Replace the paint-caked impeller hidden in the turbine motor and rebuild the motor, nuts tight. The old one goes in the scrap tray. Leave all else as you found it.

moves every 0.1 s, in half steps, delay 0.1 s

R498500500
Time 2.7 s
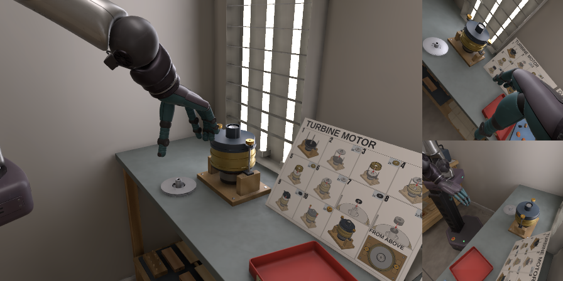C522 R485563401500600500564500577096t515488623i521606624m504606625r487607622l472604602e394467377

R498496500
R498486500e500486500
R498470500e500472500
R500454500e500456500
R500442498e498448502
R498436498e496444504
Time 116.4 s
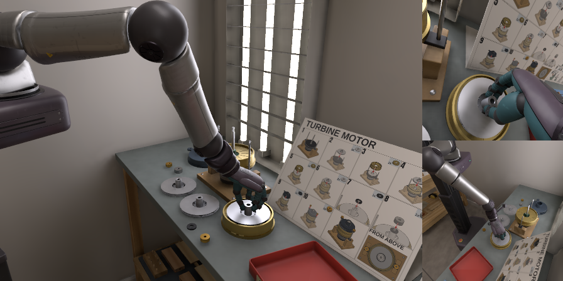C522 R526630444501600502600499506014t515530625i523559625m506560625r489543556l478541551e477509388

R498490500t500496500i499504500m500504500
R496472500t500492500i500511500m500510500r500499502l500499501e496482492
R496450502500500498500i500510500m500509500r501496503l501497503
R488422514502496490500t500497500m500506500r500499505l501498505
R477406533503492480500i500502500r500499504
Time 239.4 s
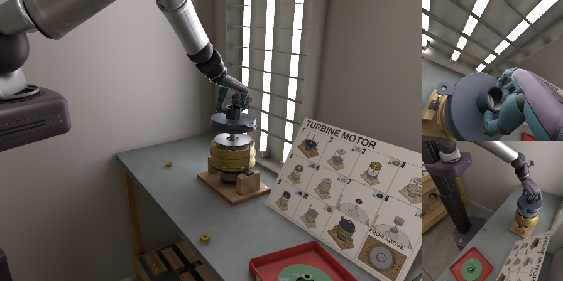C522 R518578499501600499595499530028t516517608i516576608m506545563r490542556l478542551e471476418

R498556498500500498500e518540511
R498542498
R498530498500500498500
R498526498
R498524500
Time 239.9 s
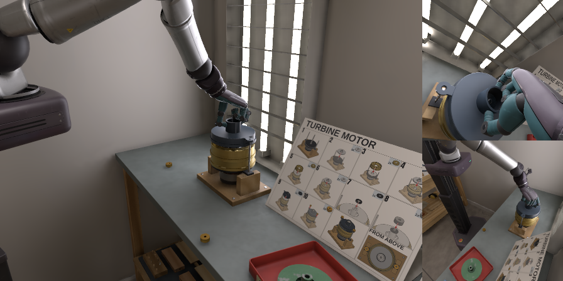C522 R518590499503600499595498531028t516517608i516576608m506545563r490542556l478542551e474483420

R498524500
hold
hold
R498500498
hold
hold
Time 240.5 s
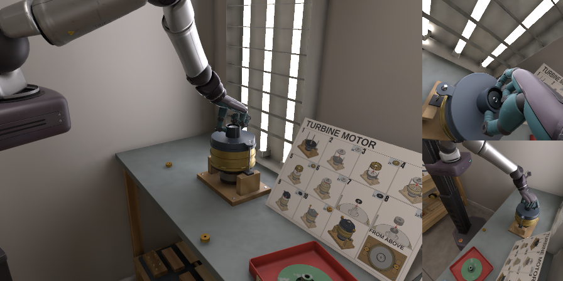C522 R518593499503600499595497531028t516517608i516576608m506545563r490542556l478542551e475486422

hold
Rt500508498i501491497
Rt500503499i500497499
R498496500t500499500i500501500
R498492498t500497501i500503500
R498474498t499495504i499505504
R498454498t498489512i499510513m500499505r500500503l501498502
R496436494500502500500t499492510i499508511m500500506r500499504l500499503
R492434484t500496506i500504506m500501507r500498507l500499504e483456475
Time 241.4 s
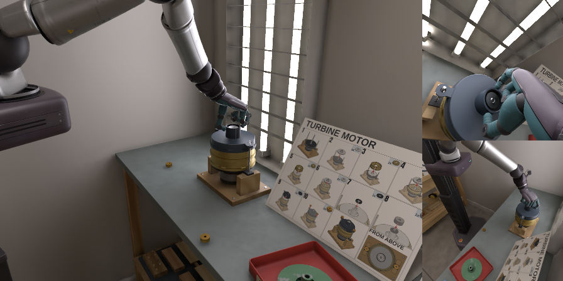C522 R518591499503600499595497531034t516513610i516580610m506545563r490542556l478542551e474483421

R485454458500506500500t499500501m500500506r500500504l500499503
R476486431500508502500t500501500m500499505r500500504l501498504
R469522405500510502500r500500502
R465546393500512502500m500500502l501499504e500502438
R463562389500512502500r500500502l500500502e506518436
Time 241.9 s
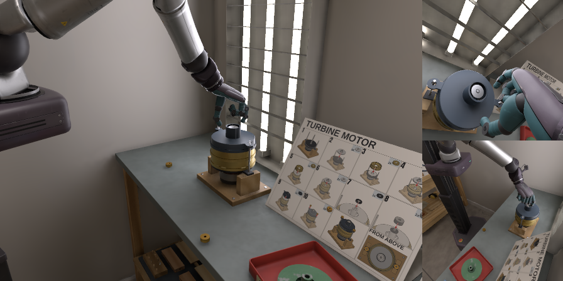C522 R516583491503600499596498528043t515507619i515586619m506544573r490541563l479539557e471475413

R463568391502512502500r500500502e508528434
R463574393502512502500e510538434
R463576393500514500500r500499501e510546434
R463578395500514500500e510554432
R465578395500514500500e506558430
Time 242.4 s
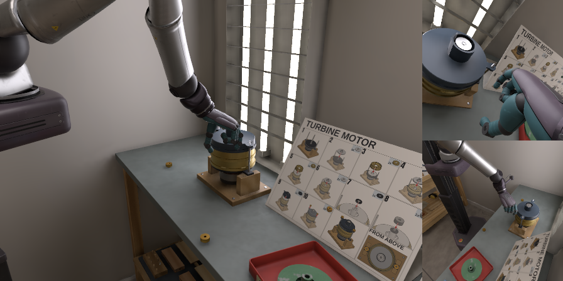C522 R508598466501600499598499518043t515507619i515586619m506544574r490541566l479539559e473481400

R467580397500512502500e502562426
R465582399500512502500
R465582399500512502500
R465582399500512500500
R467584401502514500500e484574423
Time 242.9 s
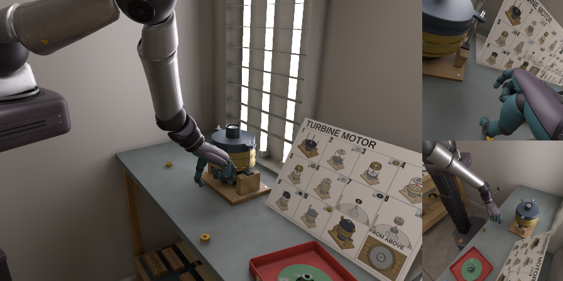C522 R502615445500600499600500509043t515507619i515586619m506544574r490540566l479539559e473494385

R467584403502514500500e480574425
R471580413500512502500e478570433
R474570427500510502500
R481546453
hold
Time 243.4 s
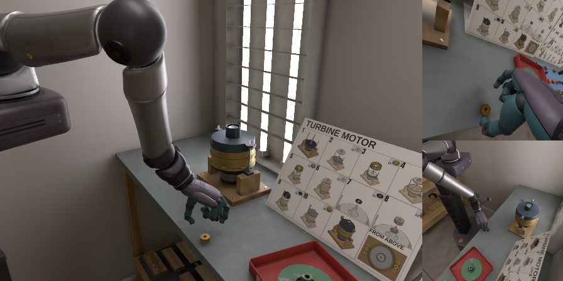C522 R496632426499600500600501500043t515507619i515586619m506544574r490540566l479539559e469509371

R494506494
hold
R498500500
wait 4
R500500502
hold
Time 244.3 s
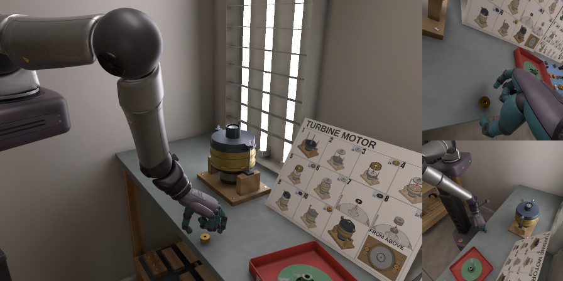C522 R494635423499600500600501499043t515507619i515586619m506544574r490540566l479539559e468512369

hold
R498498500
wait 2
R498502500t501507492i501489488
R498508500t501512493i500492497
R498526500t501517498i501485498m500500498r500500498l500500499
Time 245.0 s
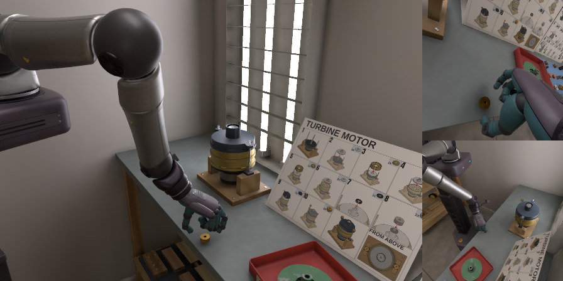C522 R495635423499600500600501499040t515509618i515583618m506544574r490540566l479539559e469512369

R500542500t500501496i500499495m499500500r499500500l500500501
R500548502t500498494i500502493
R498544502t500494493i500506493m500500501r500500501
R498528500t500499496i500501498
R498514500t500501499l501500499
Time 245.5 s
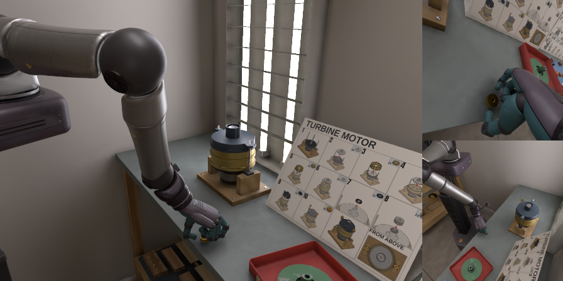C522 R495643423499600500600501499029t516516607i516578608m506544574r490540566l478539560e469518370

Rt501513497i502487496m500500498r500500498l501501498
Rt500501500i500499500m500500501r499500500l501500500
Rm500500501r500500501
Rr500500501l500500501
Rt501502500i501496501
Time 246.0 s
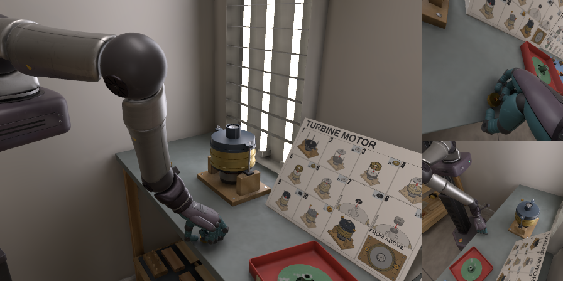C522 R495645423499600500600501499023t516521606i517573607m506544574r490540566l479539559e469520371

Rt501505500i500495501
Ri501495500
Rt500504500i500495500
Ri501495500
Rt500502500i500495500
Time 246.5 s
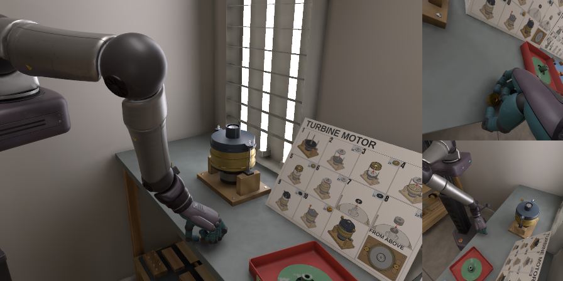C522 R495645423499600500600501499018t517524607i517569608m506544575r490540566l479539560e469520371

Rt501502500i501495500
Rt501503500i501495500
Rt501503500i500499500
Rt500501499i500498499m500500499
Rt500503498i500496497m500500497r500500498l500500498
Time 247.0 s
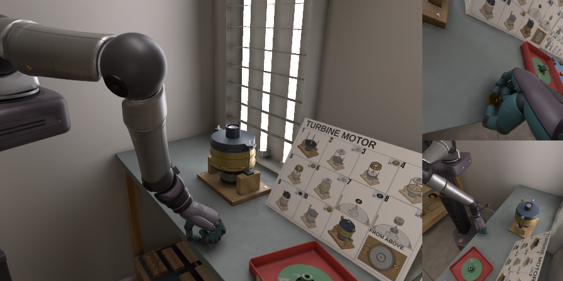C522 R495644423499600500600501499012t517527607i518564609m506544575r490540566l479539560e469520371

Rt500505497i501493496r500500497
R498486500i501494497m500500497l501500497e496492492
R498466500t500505498i501493497m500500497r500500497e496472490
R502436506500498498500m500500497r500500497l501501497
R508408516500494498500m500500497
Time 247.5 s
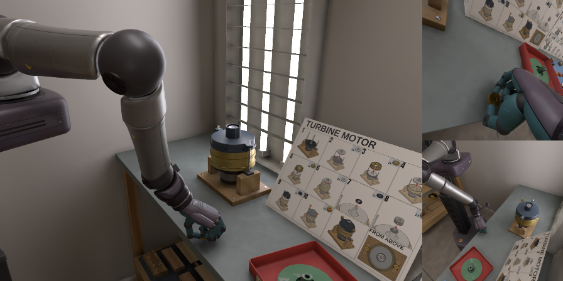C522 R495642423499600500600501499010t517529606i518564607m506544570r490540563l479539557e469519370

R517390531500492500500m500500497r500500497l500500498e503396520
R527384547500492500500m500500497r500500497l500500498e505388534
R536388563500492500500e507394548
R542396575500492500500m500500497r500501497l500501498e506400558
R549404584500492500500e506410570
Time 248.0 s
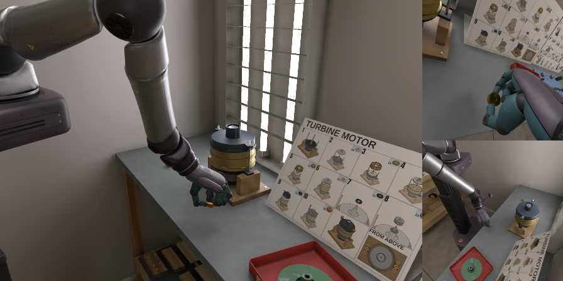C522 R500620431500600500600500504010t518529606i518564608m506544566r490540559l479540553e470499374

R551412590500490500500e506420578
R557418594500490500500m500501498r499501499l500501499e503428582
R559426598500490500500e503440584
R561432602500492500500e501452584
R561438604500492500500r500502499l500500499e501462584
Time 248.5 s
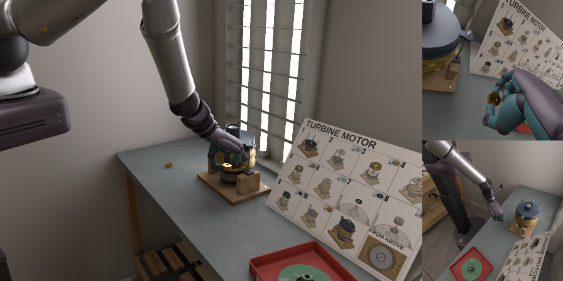C522 R512603450500600500599500511010t518529606i518564608m506545563r490541557l478542552e471482390

R563442606500492500500e503476582
R565446608500492500500
R561454604502492500500
R555466594502492500500
R542478571
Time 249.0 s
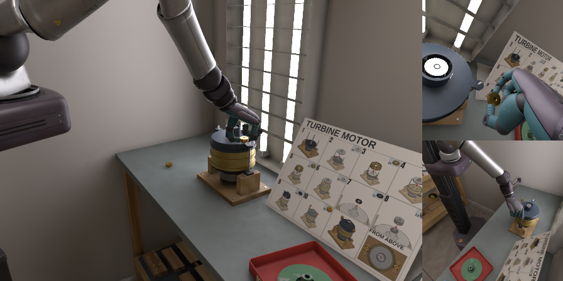C522 R524593470499600499599501516010t518529606i518564608m506545562r490543556l478542551e472477407

R523488541500496498500
hold
hold
hold
hold
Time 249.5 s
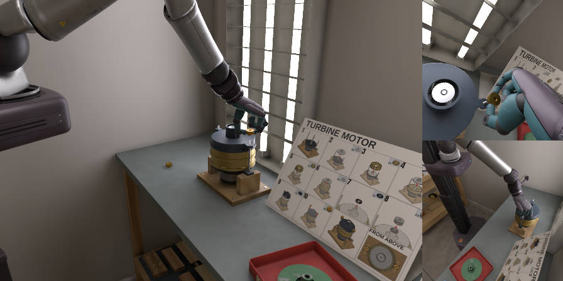C522 R530590479500600500598500519010t518529606i518564608m506545562r490543556l478542551e472478414

hold
R498510498
R498520496498500498500
R498528496e510524502
R498526498
R498524498
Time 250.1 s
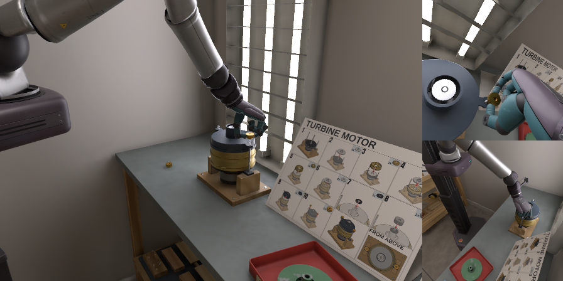C522 R530593479500600499598500519010t518529606i518564608m506545562r490543556l478542551e473480414

R498520498
R498514498
hold
hold
hold
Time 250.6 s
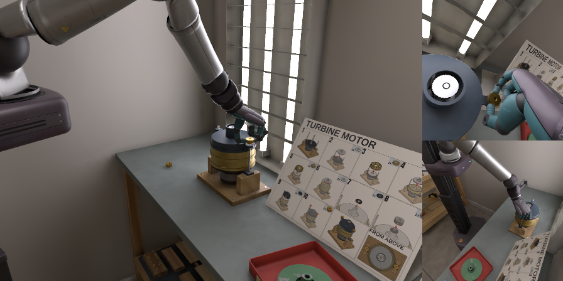C522 R530597479501600499598500519011t518529606i518564608m506545562r490543556l478542551e475483415

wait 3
Rt500502499i501496499
R496496500t500499500i500499500
Rt500498500i500502500
R498494500t499495501i499504499
R496494500t499490500i499511499m500499503r500499502l500499501
R494492498t497484508i497522510m500499507r500497503l501498505
R492492498t498483515i498522518m500498508r500499505l500499504
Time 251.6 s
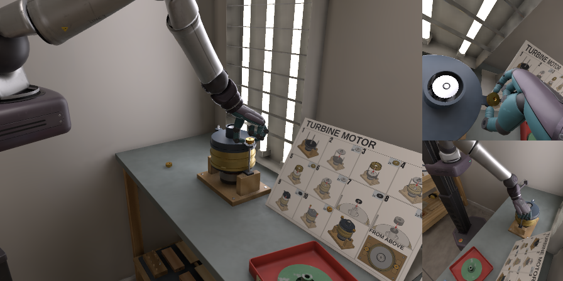C522 R530596479501600499598500519022t517521607i517572608m506544564r490542557l478541551e474483415

R492492498t499486516m500499507r500499503l501498504
R492490500t500491510i500504507m500500505r500501505l501499505
R490490500r500499505
R488490500502500500500t500498501i500499500m500501502r500499505
R488490500
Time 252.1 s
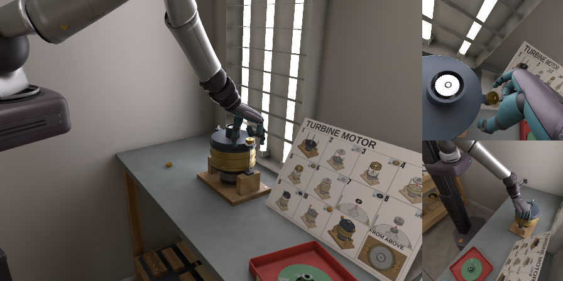C522 R529595479501600499598500518048t516504624i515591626m506543573r490541563l479539558e474481414

R488490498t499499500m500500501
R490490498
R490490498500500502500
R492490500
R492492500
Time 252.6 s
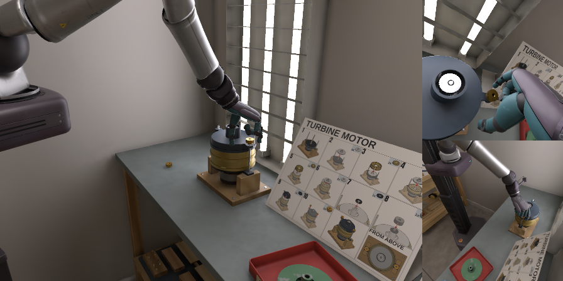C522 R526593479500600500598500518049t515503625i515590625m506544574r490540566l479539559e473480414

R490494500
R484496498
R478496495
R474496493
R472498491
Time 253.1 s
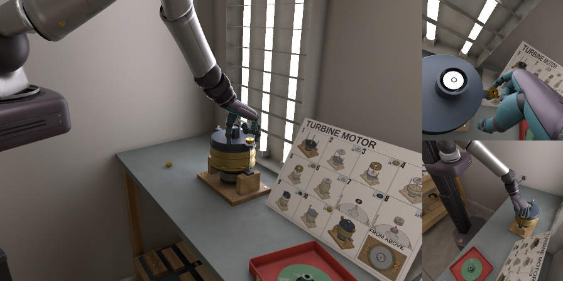C522 R524592479500600500598500519049t515503625i515590625m506544574r490540566l479539559e472478413

R475498481
R475500471i500495501e497494476
R473500469i500491501
R469500477i500488502
R468498495i501486502
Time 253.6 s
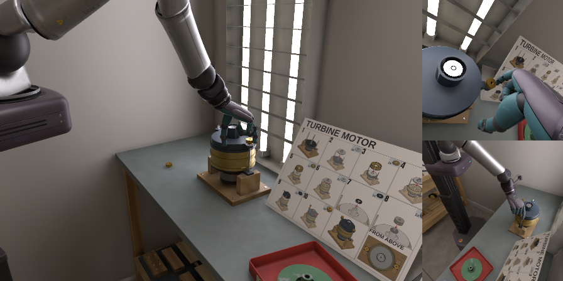C522 R520592474500600500598500518052t515503625i514597624m506544574r490540566l479539559e471476410

R474500513i502489501
R485500528500500500500i502494500
R497500534i501500500
R509498536i500504500
R517500533i500507500
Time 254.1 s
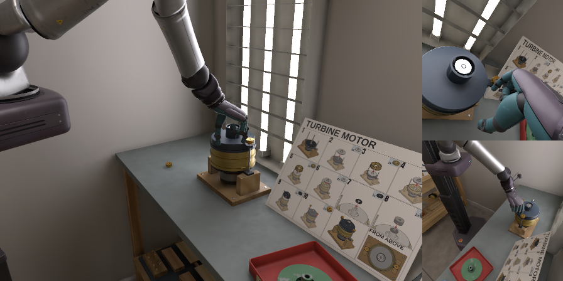C522 R516592478500600500598500518044t515503625i515581626m506544574r490540566l479539559e471476411

R523500521i500510500
R526500505i500513499
R522498485i499514499
R515498468i499512498
R505498458i498509499e499496470
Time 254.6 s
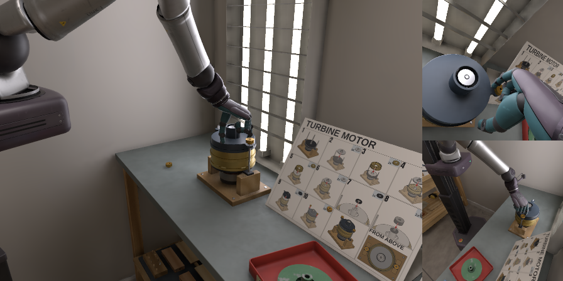C522 R520593481499600500598501519049t515503625i517590626m506544574r490540566l479539559e472478415

R496498452i497504499
R483498455i497498500
R473498469i496491501
R470498491i497488502
R474500509i499487502
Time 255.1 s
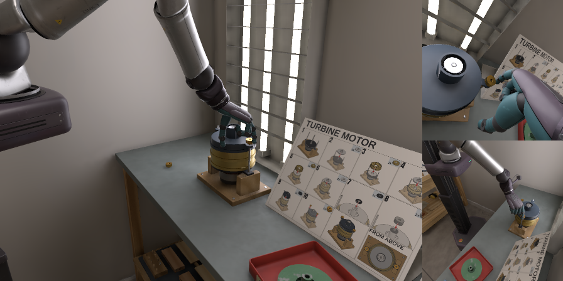C522 R519592473500600500598500518053t515503625i514599624m506544574r490540566l479539559e471476409

R485500528i501490501
R497500536i502493501
R507500542i503497501
R517500541i503504501
R525502525i503508500
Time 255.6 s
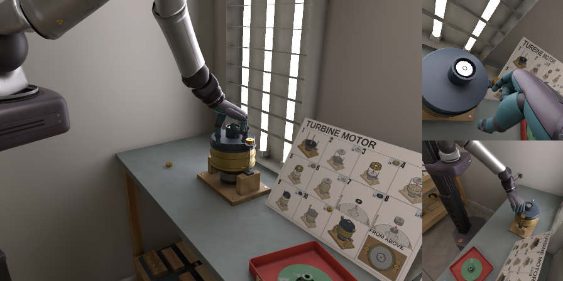C522 R516592479500600500598500518044t515503625i514580626m506544574r490540566l479539559e472476413

R528500505i501511500
R521498483i500510499e502506486
R513496468i499510499
R503498458
R496498450i496505499
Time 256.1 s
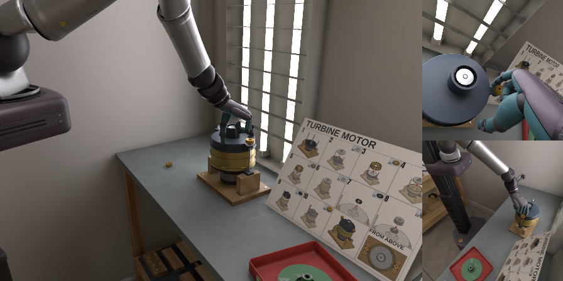C522 R520593480499600500598501519050t515503625i519593626m506544574r490540566l479539559e472478414

R485498454
R475498465i494491501
R470498489i497486502
R474500509i499486502
R485500526i501490501
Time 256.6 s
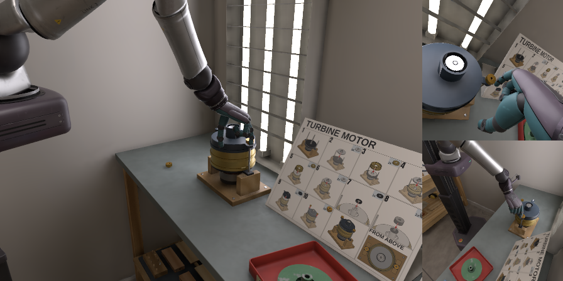C522 R518592473500600500598500518052t515503625i513596624m506544574r490540566l479539559e471476409

R497500536
R509500540i503499500
R517500537i503504500e509520520
R523500523i503509500e508516510
R526500505i501511500
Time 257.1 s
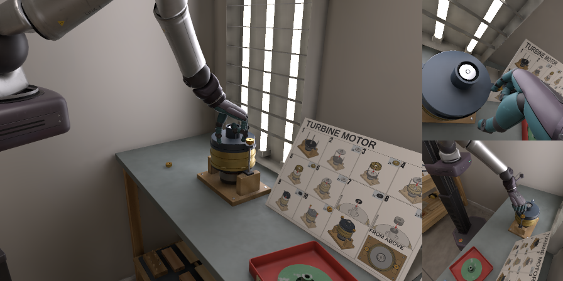C522 R517593481500600500598500518044t515503625i515580625m506544574r490540566l479539559e472477414

R522498485i500511500
R515498468i499510500
R505498456i498509499
R496500450i498505499
R483500453i495498500
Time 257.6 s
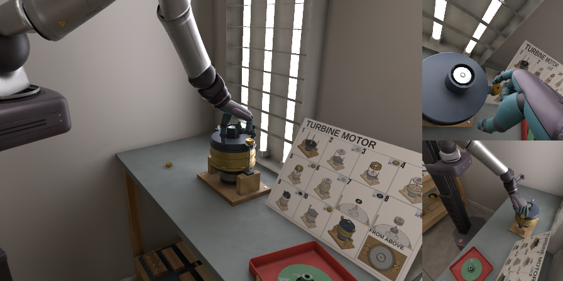C522 R520593480499600500598500519052t515503625i519597625m506544574r490540566l479539559e472478413

R475498467i495491501
R470498489i496486502
R474500509i499486502
R485500526i501490501
R495500536i502493501
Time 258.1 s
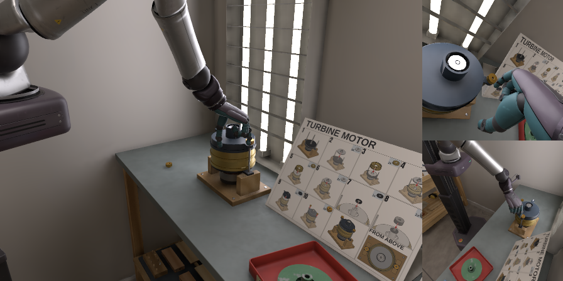C522 R517593474500600500598500518049t515503625i512590625m506544574r490540566l479539559e471476409

R507500540i503497500
R517500539i503503500e507516520
R525500523i503507500
R528500505i502511500
R522498485i500510500
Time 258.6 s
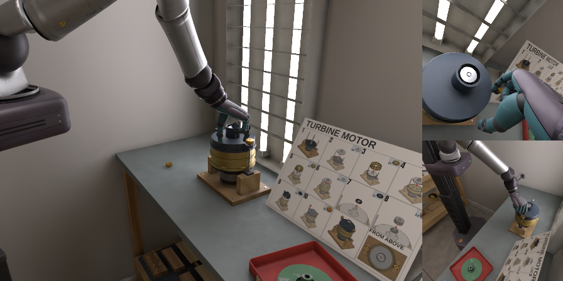C522 R518593482499600500598501518045t515503625i517582626m506544574r490540566l479539559e472478414

R517498473i499510499
R523498475i498509499
R529498481i498506499
R526498489
Ri498498500
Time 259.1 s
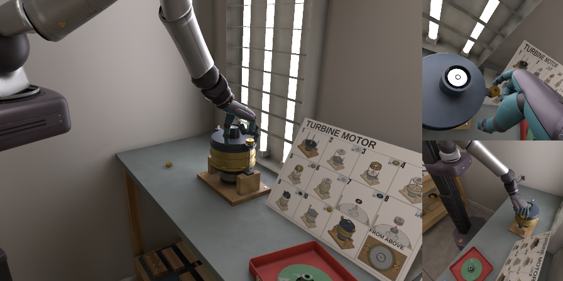C522 R523593479499600500598501519051t515503625i516595625m506544574r490540566l479539559e473478413

Ri498496501
hold
Ri500497500
hold
R498486500t501503497i500494493
R498466500t501508490i501488482
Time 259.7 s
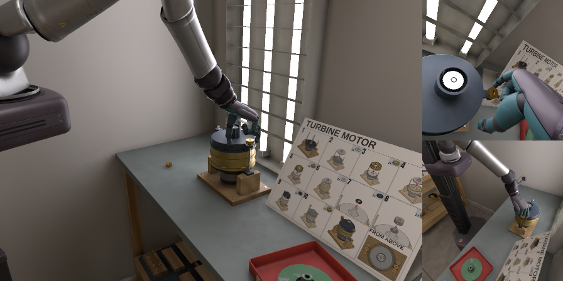C522 R525593479500600500598500518049t515503625i515590625m506544574r490540566l479539559e473479413

R494438504500498500500t501512482i501489483
R484414510500494500500t500509485i500501501e470444487
R465412527500490500500t499506495i499502506
R442430548500488500500t500510501i502487494m500500498r500500498l500501499
R420464568500486500500t500502498i500497492m499500500r500500501l500500501
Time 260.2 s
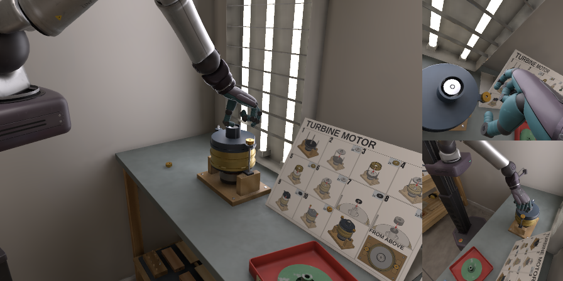C522 R524583480500600500598500520032t516516608i515582615m506544574r490540566l479539559e468470412

R407496581500486500500i501501493m500500501r500500501l500500501e495492546
R401520585500486500500i499504499m500500501r500500501l500500501e504512554
R401538585500486500500t500501500i501493498r500500499l500500499e512528562
R401548583500486500500t501511498i503484494m500500497r500500497l501500497e514538568
R405556581500486500500t501500500i500501500m500500499r500501500l501500500
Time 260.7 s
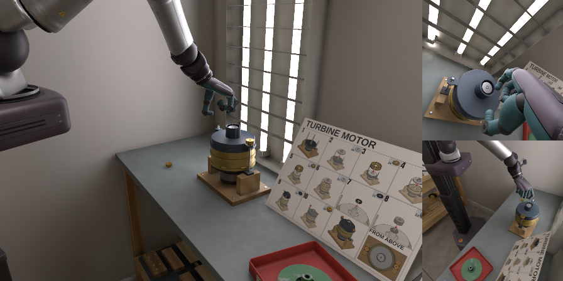C522 R505580496500600500595500530026t516519607i516575608m506544574r490540566l478539560e467469421

R408564577500484500500t500497500m500500501r500500501l500500501
R410570575500484500500i498509503m500500502
R412574575500484500500e510568580
R412576573502486500500e506576580
R416582571502486500500e502580580
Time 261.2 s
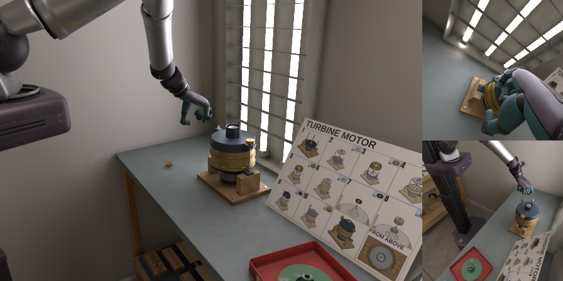C522 R486593513500600499591501541026t516519607i516575607m506544574r490540566l478539560e469479437

R418586567500486500500e493584584
R422590566500484500500e490586580
R424594564500484500500e484590578
R428598560502484500500e478594575
R432604556502486500500e474598569
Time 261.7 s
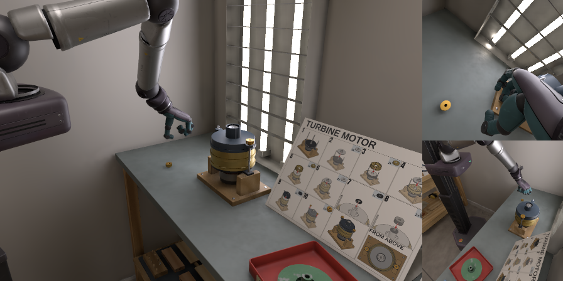C522 R471609527499600499587501549026t516518607i516575608m506544574r490540566l478539560e468496454

R445604544502486500500e472594559
R459600531500488498500
R475578517500490498500
R486546508
R496518502502498500500
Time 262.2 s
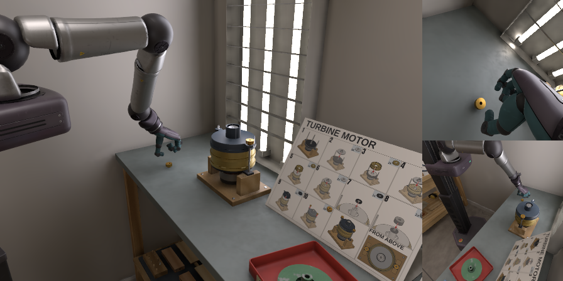C522 R458632537500600499581501558026t516518607i516575608m506544574r490540566l478539560e463515466

hold
R500500498
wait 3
R500498496
hold
hold
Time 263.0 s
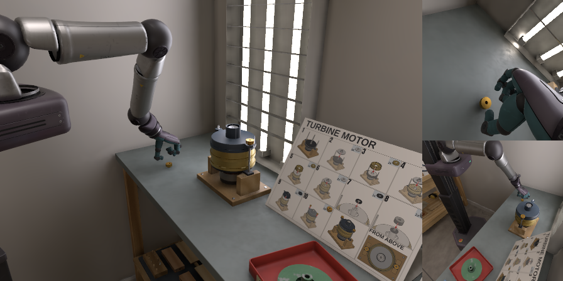C522 R458635538500600500581500559026t516518607i516575608m506544574r490540566l478539560e462517466

hold
R502512498
R502528496
R502538496e496536502
R502538498e494538504
R502534498e494534504
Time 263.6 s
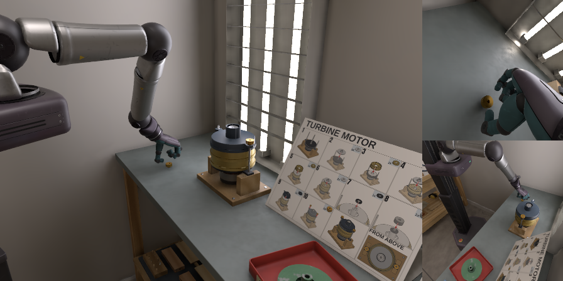C522 R458638538500600500581500559026t516518607i516575608m506544574r490540566l478539560e462520467

R502528498e494528504
R500518496e498520500
hold
hold
R500500498
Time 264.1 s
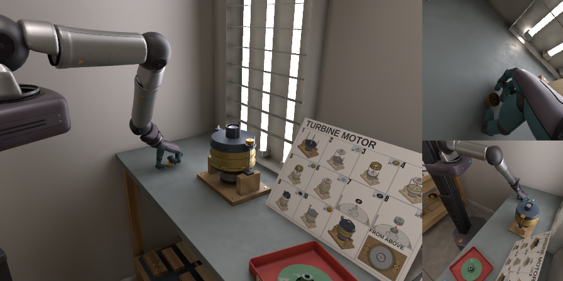C522 R458644537500600500581500559026t516518607i516575608m506544574r490540566l478539560e461525467

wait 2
Rt501505500i501495500
hold
Ri501495500
Ri500495500
Ri500495500
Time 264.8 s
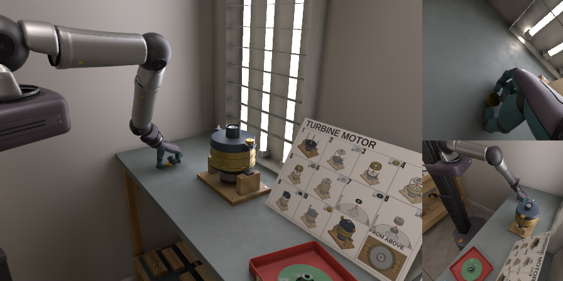C522 R458644538500600500581500559019t517523607i517571607m506544574r490540566l478539560e461525467

Rt499496500i500495500
Ri500495500
Ri500495500
Ri501495500
Ri501495500
